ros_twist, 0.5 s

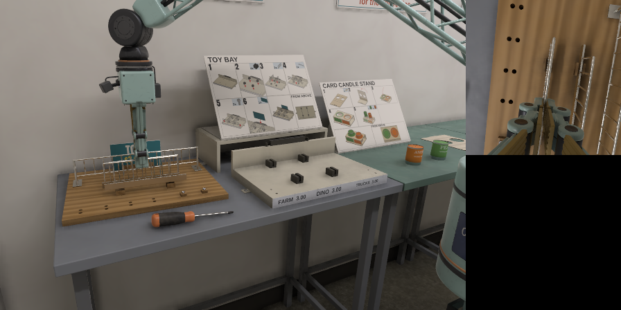R 850 -510 110, 1 0 -100, -8 -100 0, 2. Base. Camera 1006 392 411, -41 -86 -31, -90 43 0

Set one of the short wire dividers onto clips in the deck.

twist: {linear: {x: -0.185, y: 0.030, z: 0.054}, angular: {x: 0.00, y: 0.00, z: -0.47}}
gripper: {position: 0.000}
cmd_vel: {linear: {x: 0.000, y: 0.000}, angular: {z: 0.000}}
